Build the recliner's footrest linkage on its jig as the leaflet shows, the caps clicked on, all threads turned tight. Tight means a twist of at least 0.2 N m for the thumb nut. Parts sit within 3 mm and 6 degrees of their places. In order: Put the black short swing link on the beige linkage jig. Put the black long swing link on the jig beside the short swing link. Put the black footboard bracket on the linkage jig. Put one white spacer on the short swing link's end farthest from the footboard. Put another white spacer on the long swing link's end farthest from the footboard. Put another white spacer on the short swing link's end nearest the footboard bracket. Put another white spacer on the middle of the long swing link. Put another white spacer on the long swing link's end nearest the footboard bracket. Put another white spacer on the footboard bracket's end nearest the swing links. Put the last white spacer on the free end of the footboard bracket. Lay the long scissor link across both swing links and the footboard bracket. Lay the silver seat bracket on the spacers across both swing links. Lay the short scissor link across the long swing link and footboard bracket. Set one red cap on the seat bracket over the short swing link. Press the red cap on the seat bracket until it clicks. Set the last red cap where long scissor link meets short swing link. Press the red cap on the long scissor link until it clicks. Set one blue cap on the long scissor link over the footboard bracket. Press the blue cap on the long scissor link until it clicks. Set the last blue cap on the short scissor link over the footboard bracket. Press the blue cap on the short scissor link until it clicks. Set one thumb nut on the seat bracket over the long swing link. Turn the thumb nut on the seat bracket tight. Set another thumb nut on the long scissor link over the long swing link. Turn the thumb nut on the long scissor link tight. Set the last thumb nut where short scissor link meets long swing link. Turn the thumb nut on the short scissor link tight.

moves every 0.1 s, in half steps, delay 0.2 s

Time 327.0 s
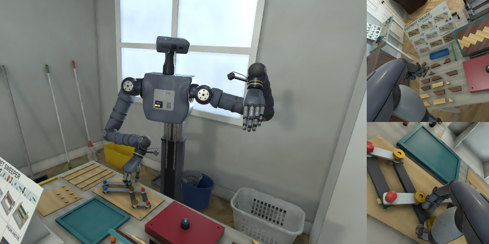C518 R443668501500600500445500416030t517525624i523570625m506571626r490540566l479539559e391629569 L565562451500600500527500596096t515512623i521394624m504394625r487393622l472396602e609567520

R440502550e444472550
R446502528m499492498e456474532
R458502478i499492499m500498499e474484494
R472500452e490492474
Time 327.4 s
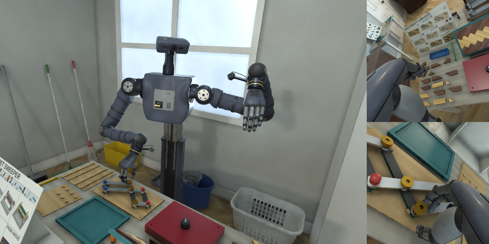C518 R431668507501600500445500416031t515524624i524571625m506569625r490540566l479539559e381624577 L564562451500600500527500596096t515512623i521394624m504394625r487393622l472396602e609567520

R488500470i500499500m500501500
Rm500501501
Ri500501500
hold
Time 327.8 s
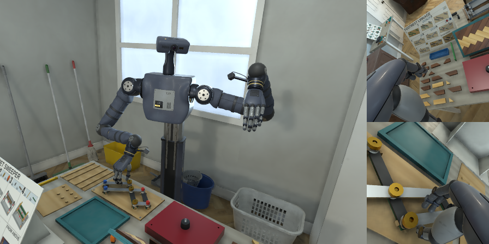C518 R429668501500600500445501416030t515524624i524569625m506570625r490540566l479539559e379623574 L564562450500600500527500596096t515512623i521394624m504394625r487393622l472396602e609567520

hold
R500500498
R502500498
hold
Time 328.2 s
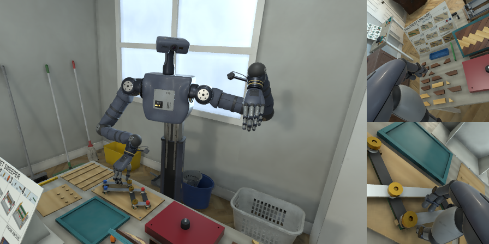C518 R428668501500600500445500416031t515524624i524570625m506570626r490540566l479539559e379622574 L564562451500600500527500596096t515512623i521394624m504394625r487393622l472396602e609567520

hold
hold
hold
R522500490
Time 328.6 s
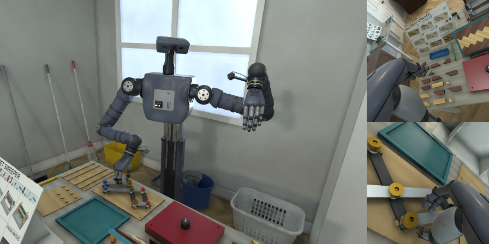C518 R429668501500600500445500416031t515524624i524570625m506570626r490540566l479539559e379623574 L564562451500600500527500596096t515512623i521394624m504394625r487393622l472396602e609567520

R542500480500502502500
R544500470
R544498468t506501500
R552498494t510507500
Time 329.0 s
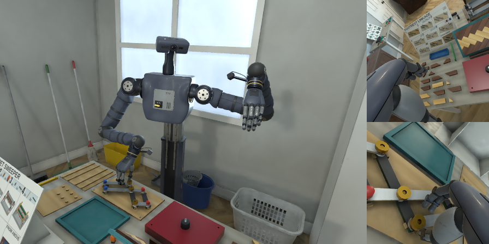C518 R435668498499600501445500417038t507517624i524570625m506570626r490540566l479539559e386626570 L564562451500600500528500596096t515512623i521394624m504394625r487393622l472396602e609567520

R550500530t506507499e530514504
R512500546t501502500e494500524
R466500546t499500500e460484538
R440502546i500499500e442474548
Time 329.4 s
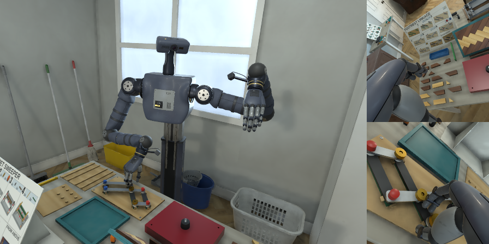C518 R443668502500600500445500417032t517524624i524570625m507572626r490540566l479539559e391628570 L564562451500600500527500596096t515512623i521394624m504394625r487393622l472396602e609567520

R440504544m498490497e444472546
R450504506t499500500m499491497
R466500460i498491499m500498499 L498498504
R500500448i500498500m500501501
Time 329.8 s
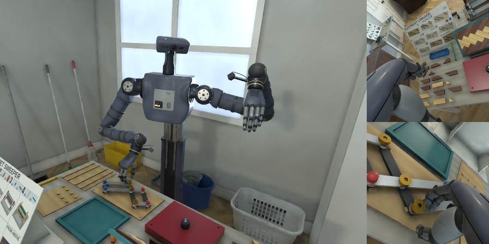C518 R430668505500600500445500417030t515524624i524570625m506568624r490540566l479539559e380623577 L564562451500600500527500596096t515512623i521394624m504394625r487393622l472396602e609567520

R532500460 L504502496
R542500466i500501500
R544498470t507503500i500501500e536516462
R550498498t510509500
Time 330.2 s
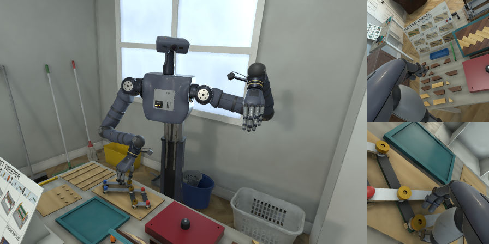C518 R435668498500600501445500417038t507516624i524569625m506570625r490540566l479539559e386626570 L564562451500600500528500596096t515512623i521394624m504394625r487393622l472396602e609567520

R548502530 L500502496
R510502546t500501500
R464500544
R442500546
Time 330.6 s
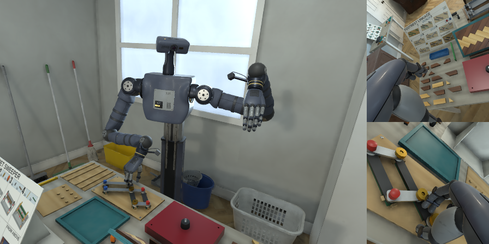C518 R443668502500600500445500417031t516525624i524570625m507572626r490540566l479539559e391628570 L565562451500600500527500596096t515512623i521394624m504394625r487393622l472396602e609567520

R440502544m498491498e442470542
R450504506i498493499m499492497e458476510
R466502460i498491499m500499499 L498498502
R500498448i500498500 L502502498
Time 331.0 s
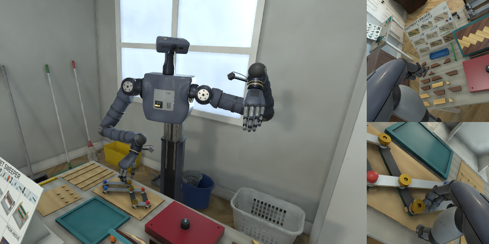C518 R430668505500600500445500417030t515524624i524570625m506568624r490540566l479539559e380623576 L564562451500600500527500596096t515512623i521394624m504394625r487393622l472396602e609567520

R534500460
R542500466i500501500m500501501
R544498470i500501500
R550498498t510509500
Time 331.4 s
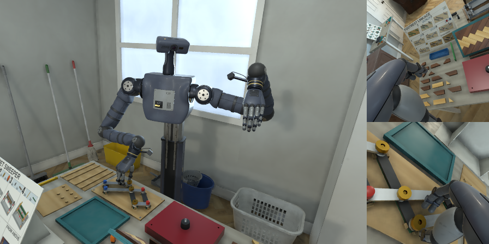C518 R435668498500600501445500417038t507516624i524569625m506570625r490540566l479539559e386626569 L564562451500600500528500596096t515512623i521394624m504394625r487393622l472396602e609567520

R550502532t506508499e528514504
R510500546t501502500e492500524
R464500544t499499500e458484538
R440502546t498499500m500498499
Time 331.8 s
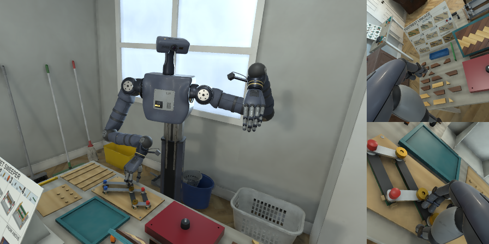C518 R443668502500600500445500417031t517525624i524570625m507572626r490540566l479539559e390628569 L565562451500600500527500596096t515512623i521394624m504394625r487393622l472396602e609567520

R440504544m499491498
R450502506i498493499m499492498
R466500460i498491499m500498500
R500500448i500498500m500501500
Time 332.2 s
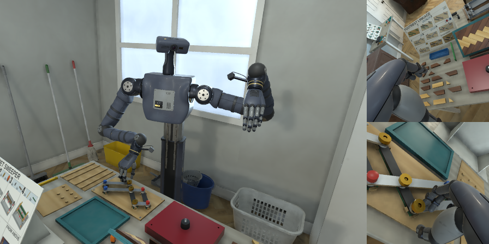C518 R431668507500600500445500417031t515524624i524571625m506569625r490540566l479539559e380623576 L564562451500600500527500596096t515512623i521394624m504394625r487393622l472396602e609567520

R532500460e530514460
R542500466i500501500m500501500
R544500470i500501500
R550498496t510509500
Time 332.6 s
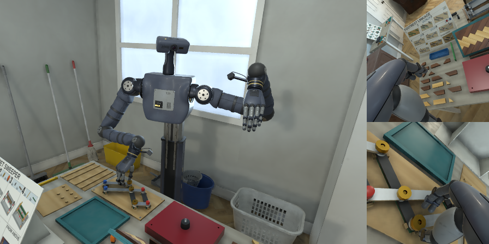C518 R435668498500600501445500417038t507516624i524569625m506570625r490540566l479539559e385625569 L564562451500600500528500596096t515512623i521394624m504394625r487393622l472396602e609567520

R550500532t506508500
R512500546t501502500
R466500544t499499500e458484536
R440502546e440472542
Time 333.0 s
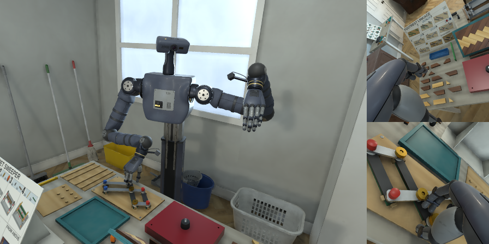C518 R442668502500600499445499417032t517525624i524570625m508575626r490540566l479539559e391628569 L565562451500600500527500596096t515512623i521394624m504394625r487393622l472396602e609567520

R440504544t499499500m498491498e444472544
R450504506i498493499m499492498e462478516
R462500462i498491499m500498500e480488484
R478500460m500501500e492494480
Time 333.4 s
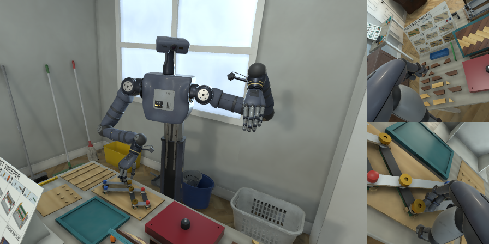C518 R431668507500600500445500417031t515524624i524571625m506569625r490540566l479539559e380623576 L564562451500600500527500596096t515512623i521394624m504394625r487393622l472396602e609567520

R494500482i501500500
Ri501502500m500501500
hold
hold
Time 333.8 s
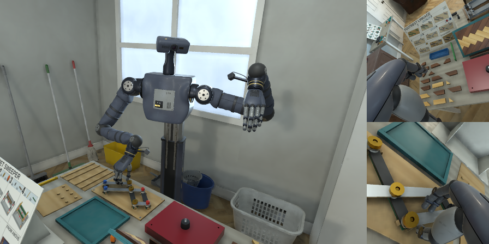C518 R429668501500600500445500417031t515524624i524569625m506570625r490540566l479539559e379622573 L564562450500600500527500596096t515512623i521394624m504394625r487393622l472396602e609567520

hold
R520500488
R540500478
R544500470
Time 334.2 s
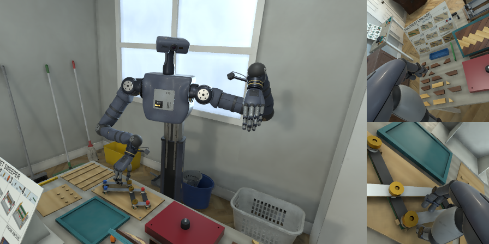C518 R431668500499600500444500417031t513524624i524570625m506570625r490540566l479539559e380623572 L564562451500600500527500596096t515512623i521394624m504394625r487393622l472396602e609567520

R544498468498500498500 L502500500
R550498494t509507500
R550502530t505507499e528514504
R512500546t501502500e492500524
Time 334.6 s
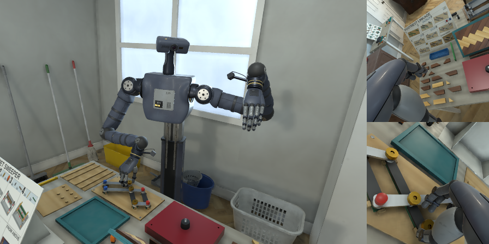C518 R440668497500600500444500417033t515522624i524570625m506570625r490540566l479539559e389627567 L564562451500600500527500596096t515512623i521394624m504394625r487393622l472396602e609567520

R464498544t499500500i500499500e458484538
R440502546e442476548
R440504544502500500500m498491498e446472546
R446504506i497493499m499491498e462478516
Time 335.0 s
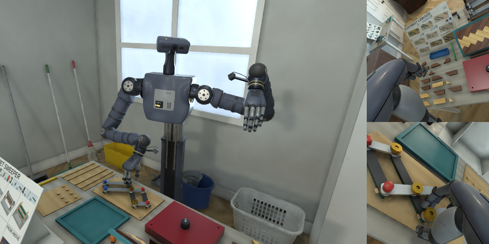C518 R437668505501600499445499416037t516524624i526576626m507576626r490540566l479539559e383625573 L565562450500600500527500596096t515512623i521394624m504394625r487393622l472396602e609567520

R460502464i498491499m500498500e480486484
R480500460m500501500
R494500480i500499500
Ri500501500
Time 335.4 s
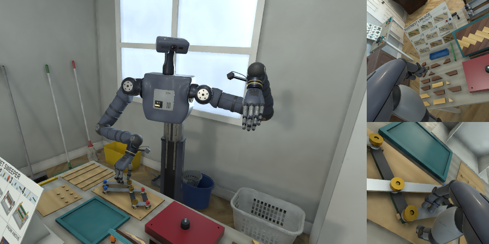C518 R429668502500600500445500417029t515524624i523568625m506568625r490540566l479539559e378622573 L564562451500600500527500596096t515512623i521394624m504394625r487393622l472396602e609567520

Ri500502500m500501501
hold
hold
hold
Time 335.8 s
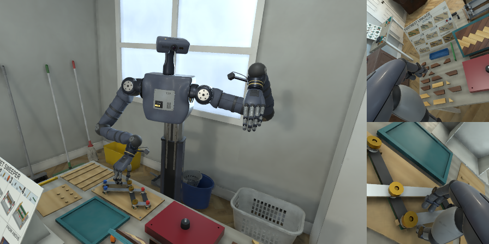C518 R428668502500600500445500417031t515524624i523569625m506570625r490540566l479539559e378622573 L564562451500600500527500596096t515512623i521394624m504394625r487393622l472396602e609567520

hold
R522502490
R542502478
R546502468
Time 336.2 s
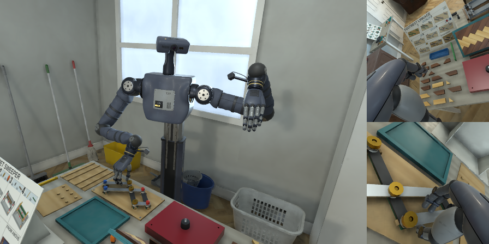C518 R431669500500600500445500417030t512525624i523570625m506570626r490540566l479539559e380623572 L564562451500600500527500596096t515512623i521394624m504394625r487393622l472396602e609567520

R546498466
R560498494
R560498524t518508501e536516498
R514500544e498502520
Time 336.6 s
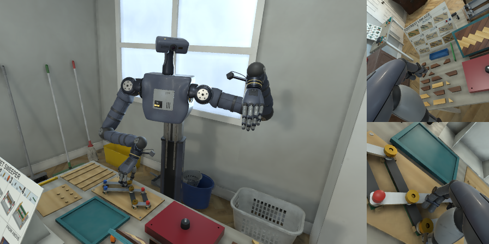C518 R440669497500600500445500416034t512521624i523570625m506570626r490540566l479539559e389627567 L564562451500600500528500596096t515512623i521394624m504394625r487393622l472396602e609567520

R462498544t501501500e460484536
R438500544t498500500
R424504545m497495498
R438506510m497487496 L490494506
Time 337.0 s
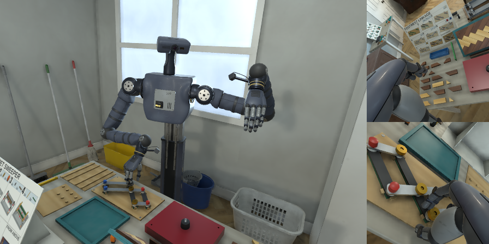C518 R439668504501600498446499416037t517524624i525573626m509580628r490540566l479539559e384625572 L566562450500600500527500596096t515512623i521394624m504394625r487393622l472396602e609567520

R456506472504504502500i498492499m496482495 L492494506
R496502460i500498500m496480495 L500498504
R530500470m497486496e530516464
R536500494m498492497e526512478 L506502500
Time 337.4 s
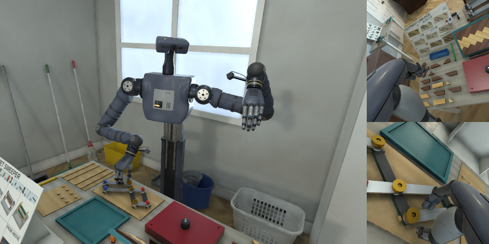C518 R430669501500600499445500416030t515524624i524569625m507569624r490540566l479539559e380623572 L564562451500600500528500596096t515512623i521394624m504394625r487393622l472396602e609566520

R526498510498498500500m500503501
R514498512500488500500t506502500m501507503
R502500506500476500500m501507503
R498500502500470500500t500501500
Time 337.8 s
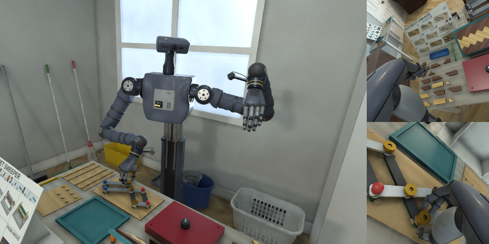C518 R436669502499600500450500413030t516524624i524570625m506567624r490540566l479539559e383624570 L564562451500600500528500596096t515512623i521394624m504394625r487393622l472396602e609567520

R498500502500468500500t499500500
R500500500500468500500m500502501
R500500500500464500500
R500500500500442498500e440452494 L500500500
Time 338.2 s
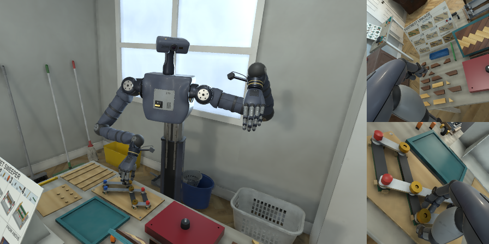C518 R436669502499600500470499405030t515524624i524570625m506569625r490540566l479539559e376620571 L564562451500600500527500596096t515512623i521394624m504394625r487393622l472396602e609567520

R498502502502418498500
R496500500502406500500
R496498500500412500500
R498498498498446498500
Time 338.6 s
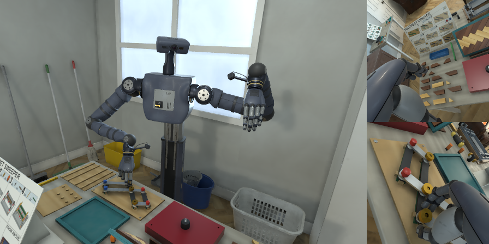C518 R436669502499600500533501406031t515524624i524570625m506570626r490540566l479539559e362607568 L564562451500600500527500596096t515512623i521394624m504394625r487393622l472396602e609567520

hold
hold
Rt500504500i500496500m500495500
Rt500505500i500495500m500494500
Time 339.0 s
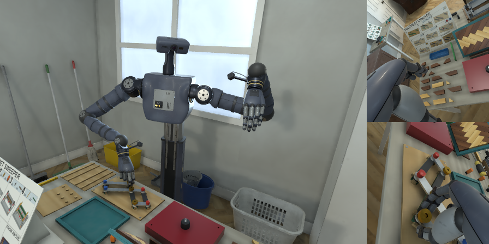C518 R436669502499600499547500412031t515524624i524570625m506570626r490540566l479539559e358602566 L564562451500600500527500596096t515512623i521394624m504394625r487393622l472396602e609567520

R498500500i500495500m500494500
Rt500504500i499500500m500499499
Rt500504500i500501500
hold
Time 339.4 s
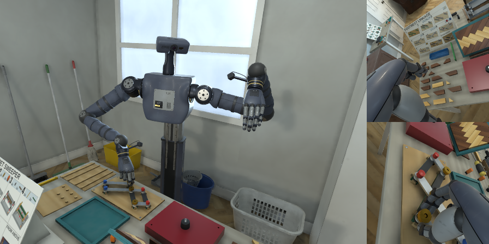C518 R436669502500600499547500412022t515530624i524567626m506566625r490540566l479539559e358602566 L564562451500600500527500596096t515512623i521394624m504394625r487393622l472396602e609567520

Rt501510497i499491498m500492498r500500499l500500499
Rt502523491i498484495m500485495r500500497l500500497
Rt504532485i497479493m499481492
R502500502500514500500r500500497l501501497e506506502
R502500502500530500500t504532485r500500497l501501498
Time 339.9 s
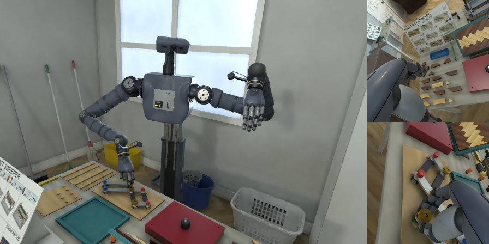C518 R436669502500600499547500412017t515532624i524565625m506563625r490540563l479539557e358602566 L564562451500600500527500596096t515512623i521394624m504394625r487393622l472396602e609567520

R500500502500536500500i497481493l501501498
R500500502500536500500r500501497l500500498
R500500502500536500500
R500500502500536500500t509531485m501483492r500501497l500500498
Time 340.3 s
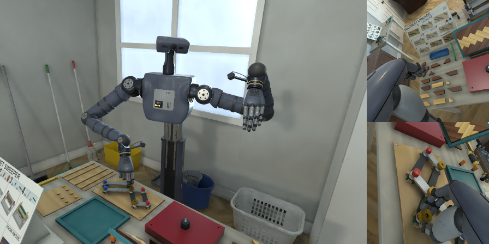C518 R436669502500600499528499404015t512533623i525564625m505563625r490540561l479540555e362607569 L564562451500600500527500596096t515512623i521394624m504394625r487393622l472396602e609567520

R500500502500536500500
R502500502500536500500t512531485m500482492r500501498l500501498
R502500502502536502500e530530498
R502500502502536500500t514531485r500501499
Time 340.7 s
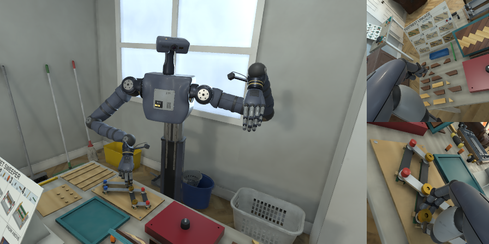C518 R436669502500600499498499400015t508534623i525563625m507564625r490541557l478541552e368613571 L564562451500600500527500596096t515512623i521394624m504394625r487393622l472396602e609567520

R502500502500536500500
R502500502500538500500t517531486m498480491r500501499l500501499
R504500502502538500500t519531485
R502500502502536502500
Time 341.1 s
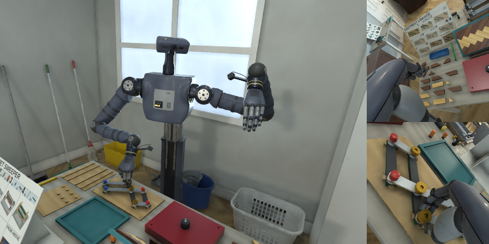C518 R436669502500600499474499403014t506534622i525562625m507565626r490542556l478541551e375620572 L564562451500600500527500596096t515512623i521394624m504394625r487393622l472396602e609567520

R502502502502536502500t523532485m498478489e540524492
R502502504502538500500t526532484
R500502504502538500500m499479490
R500502506504536500500
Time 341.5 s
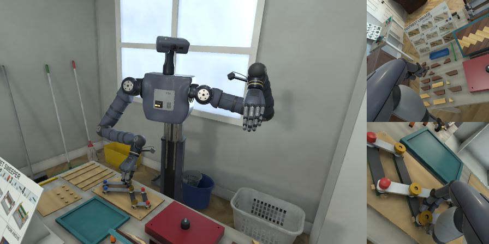C518 R437669501500600498451498413013t501535621i525559624m506567626r490543556l478542551e383625571 L564562451500600500527500596096t515512623i521394624m504394625r487393622l472396602e609567520

R502500506504526500500i496488495m498476489
Rt517529488i496488495m496478490
hold
hold
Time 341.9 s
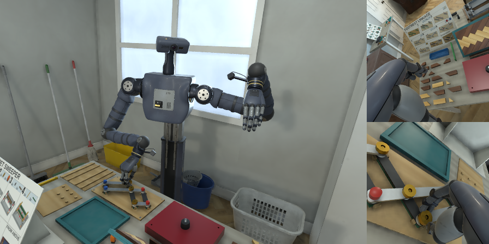C518 R437669501500600498435498424013t500536621i525559624m509568627r490543556l478542551e389627571 L564562451500600500527500596096t515512623i521394624m504394625r487393622l472396602e609567520

hold
Rt518525490i497490496m497478490l500500501
Rt515514497i498497499m498486494r500499503l501498502
Rt516495503i499506501m498496497r500499504l501498506
Rt515487504i500511501m499501498r500498508
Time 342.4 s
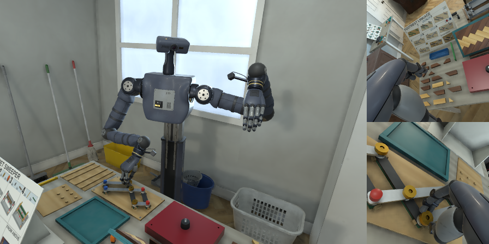C518 R437669501500600498435498424010t497538619i525558624m508569627r490543556l478542551e389628571 L564562451500600500527500596096t515512623i521394624m504394625r487393622l472396602e609567520

Rt516486504i499511501l500499503
Rt514489503i499508501m498498499r500500504l500500502
Rt506496501i499502500r500500502l500500502
Rt501500500i500499500m498495498r500500502
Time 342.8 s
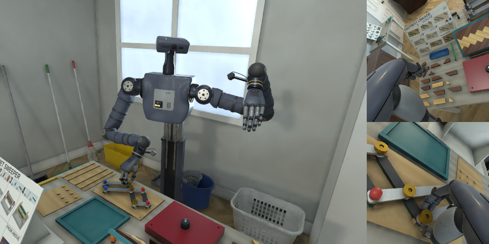C518 R437669502500600499434499425031t512525624i524570625m508573626r490540564l478540557e389628571 L564562451500600500527500596096t515512623i521394624m504394625r487393622l472396602e609567520

R498502502502494500500
R496502502502480500500m498494498l500500501
R496500504502470500500m498494498
R498498504500464500500m499494499e456476498
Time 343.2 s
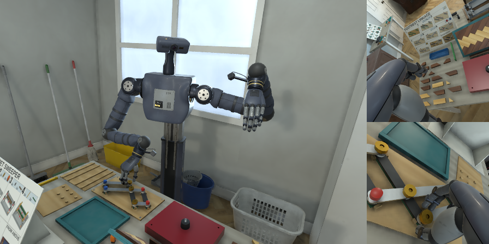C518 R437669502500600499436499423033t515523624i524570625m507573625r490540566l478540558e387627571 L564562451500600500527500596096t515512623i521394624m504394625r487393622l472396602e609567520

R498500502500462500500l501499501
R498500502500462500500m500495499
R498500502500452500500
R498498500502426500500
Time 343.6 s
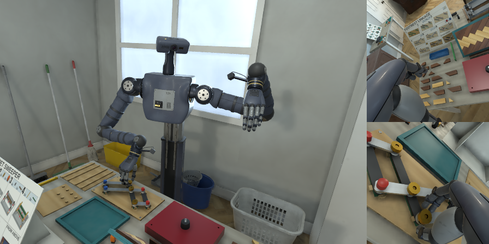C518 R436669502500600499462499407031t515523624i524570625m505568625r490540566l479539560e378622571 L564562451500600500527500596096t515512623i521394624m504394625r487393622l472396602e609567520

R498498500502402500500m501501500e412420485
R498500500500392500500m501503501
R496498500500410498500
R496496498500452498500
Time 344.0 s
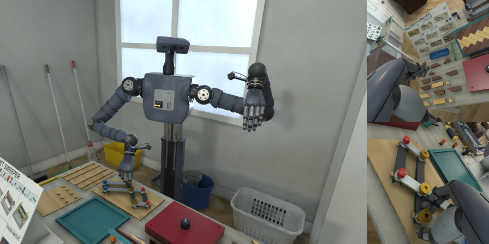C518 R436669502499600500518501402030t515523624i524570625m506567624r490540566l479539560e362607568 L564562451500600500527500596096t515512623i521394624m504394625r487393622l472396602e609567520

R500498498m500501500 L502500500
R502500500500498498500
Rt500505500i500495500m500495500
Rm500495500
